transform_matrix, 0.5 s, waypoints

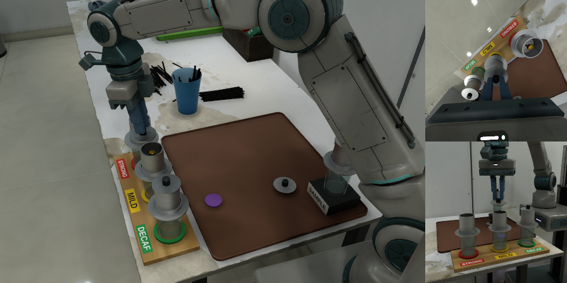R 483 364 224, -8 -13 -99, 85 -52 0, 14. Camera -229 427 743, 74 -23 -63, -29 -96 2
matrix: 0.515 0.853 -0.080 0.483 0.844 -0.521 -0.130 0.364 -0.152 -0.001 -0.988 0.224; gripper: 0.014

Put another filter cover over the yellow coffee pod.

matrix: 0.515 0.853 -0.077 0.487 0.844 -0.521 -0.127 0.373 -0.149 0.000 -0.989 0.204; gripper: 0.012
